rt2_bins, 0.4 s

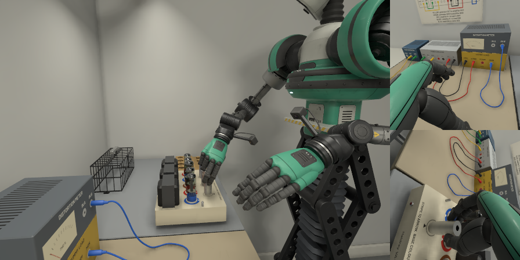R 399 9 117, 37 -13 -92, 34 94 0, 19, tips 15 29 124, 24 64 125, 6 63 125, -10 42 56, -22 42 51. L 340 279 201, 50 -32 -81, -78 -57 -25, 96, tips 15 12 123, 21 -106 124, 4 -106 125, -13 -107 122, -28 -104 102. Base. Camera 507 685 411, -9 -98 -18, -100 10 -1

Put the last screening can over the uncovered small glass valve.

0 128 128 125 128 128 128 239 128 116 131 129 134 130 128 132 130 128 128 128 128 128 128 128 128 128 128 128 128 0 128 128 128 128 128 128 128 128 128 128 128 128 128 128 128 128 128 128
